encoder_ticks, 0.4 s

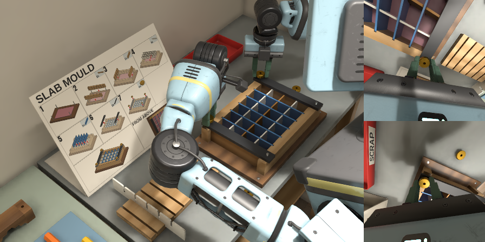R joints 133 29 -87 79 98 -100 -83, 592 -170 95, 0 0 -100, -72 -70 0, 26. L joints 136 21 -90 84 -78 95 84, 556 82 92, 0 -1 -100, -36 93 -1, 26. Torso joints 317. Base. Camera -92 717 971, 55 -46 -70, -66 -75 -2
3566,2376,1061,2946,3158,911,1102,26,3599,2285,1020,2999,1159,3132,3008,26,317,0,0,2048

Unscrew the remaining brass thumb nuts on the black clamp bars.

3557,2375,1078,2946,3147,901,514,0,3633,2285,972,2996,1199,3103,3584,0,315,0,0,2048
